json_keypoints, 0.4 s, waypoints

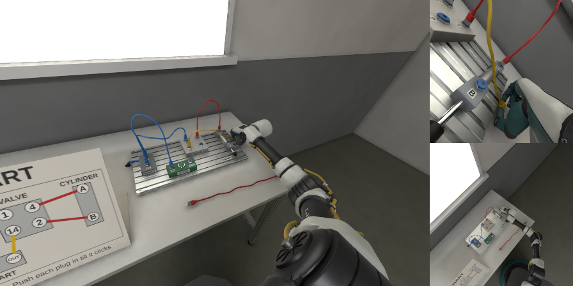R 526 -627 6, 17 -19 -97, 98 -8 18, 3, tips 18 33 106, 18 59 108, 6 44 72, -10 40 64, -21 39 58. Base. Head -41 36. Camera 112 -63 565, 55 -53 -65, -65 -76 7
{"arm": {"points": [506.5, -604.9, 121.8, 515.1, -626.2, 3.4, 537.6, -628.1, 7.6], "thumb": [17.8, 33.4, 105.8], "index": [18.2, 59.2, 107.7], "middle": [6.3, 43.5, 72.4], "ring": [-9.7, 40.3, 64.4], "little": [-21.5, 39.1, 58.5]}, "base": [0.0, 0.0, 0.000], "head": [-0.715, 0.620]}

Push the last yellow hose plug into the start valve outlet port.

{"arm": {"points": [506.9, -604.5, 141.9, 516.5, -621.3, 23.1, 536.1, -623.1, 26.6], "thumb": [19.9, 51.3, 96.3], "index": [22.2, 40.9, 96.3], "middle": [6.4, 43.5, 68.3], "ring": [-9.7, 40.3, 60.4], "little": [-20.6, 39.7, 54.7]}, "base": [0.1, -0.1, 0.000]}
